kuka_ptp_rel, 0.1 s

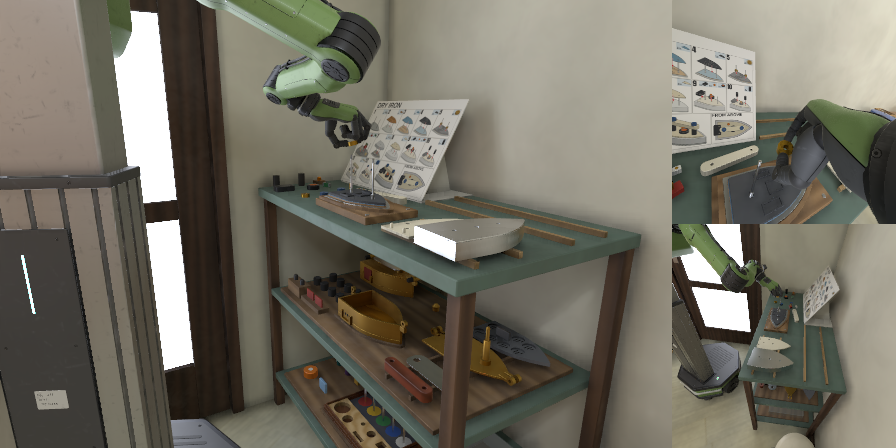R joints -27 61 127 -110 135, 308 -506 957, 26 -35 -90, -27 -92 29, 10, tips 17 29 107, 18 63 108, 6 45 64, -10 42 58. Torso joints 762. Base. Camera -768 -403 1050, 96 -5 -26, -5 -100 -1

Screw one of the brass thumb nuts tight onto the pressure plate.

PTP_REL {A1 2.53, A2 -1.81, A3 -1.49, A4 0.12, A5 -2.15}
GRIP(0.0)
SET_thumb({thumb_x 0.3, thumb_y 1.0, thumb_z -0.5})
SET_index({index_x 0.4, index_y -1.0, index_z -1.0})
SET_middle({middle_x 0.0, middle_y 0.0, middle_z -1.1})
